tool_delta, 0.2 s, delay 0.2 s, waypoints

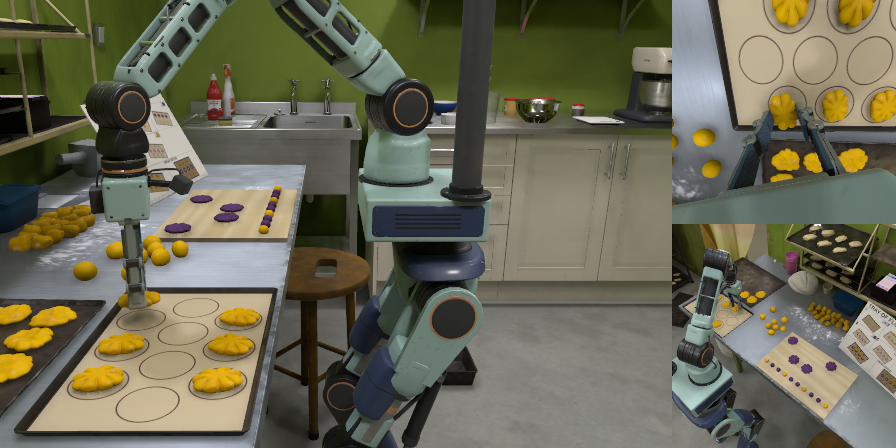R -307 366 844, 0 100 1, 28 1 -96, 41. Base. Camera 419, 0 29 96, 100 -1 0

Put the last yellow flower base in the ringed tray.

R498506528499499500499 B500501500
